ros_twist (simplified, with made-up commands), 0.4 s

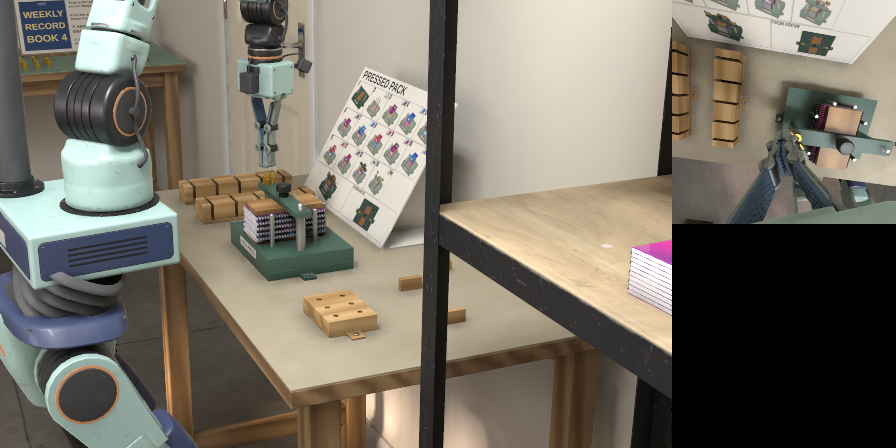R 405 225 160, -1 0 -100, 28 -96 0, 0. Camera -421 -1491 662, 47 82 -32, 87 -49 0

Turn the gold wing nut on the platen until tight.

twist: {linear: {x: -0.007, y: -0.012, z: 0.000}, angular: {x: 0.00, y: -0.02, z: 0.09}}
gripper: {position: 0.022}
